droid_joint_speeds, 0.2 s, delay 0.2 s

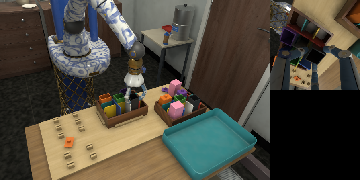R joints 3 41 27 103 -26 42 37, 507 134 130, 0 -1 -100, 100 1 0, 49, tips 0 -30 146, 29 17 146, -30 16 146. Torso joints 585. Base. Camera 1154 -259 758, -67 42 -61, 49 87 6

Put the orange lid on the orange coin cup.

[0.14, -0.38, 0.09, 0.08, 0.13, 0.15, -0.14, 0.54, 0.000, -0.005, 0.005, -0.005, -0.003, 0.001, 0.010, -0.002, 0.001, 0.000, 0.000, 0.000, 0.00]
